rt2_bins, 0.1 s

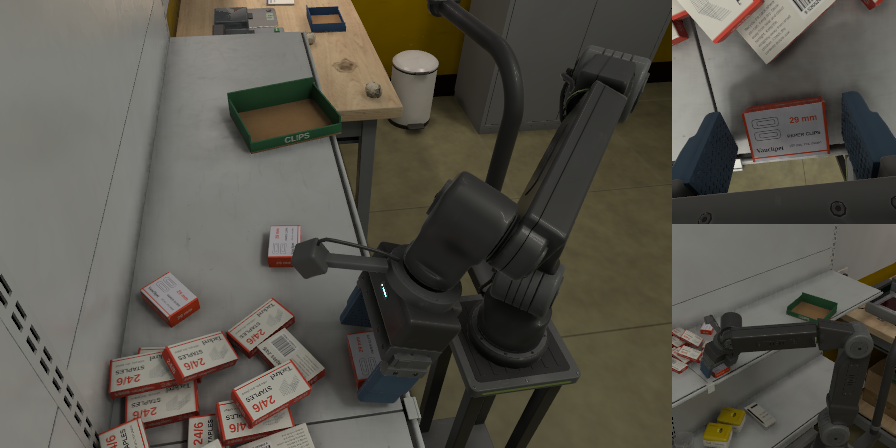R 299 197 25, 37 1 -93, 2 -100 0, 78. Camera 390 489 474, -13 -72 -68, -99 16 2

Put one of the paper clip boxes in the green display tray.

0 128 128 127 128 128 128 152
